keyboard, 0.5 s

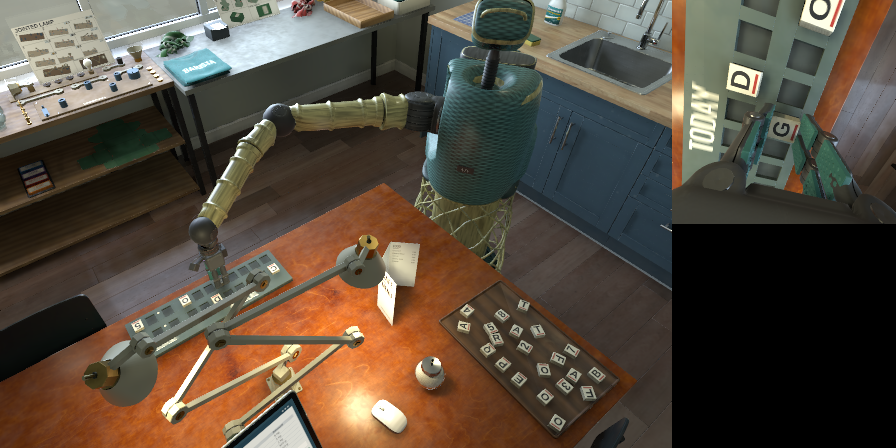R -444 1252 1007, 0 100 0, -59 0 81, 35. Base. Camera 1301, -2 71 71, 100 3 0

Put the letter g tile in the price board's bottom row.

> f8 x14
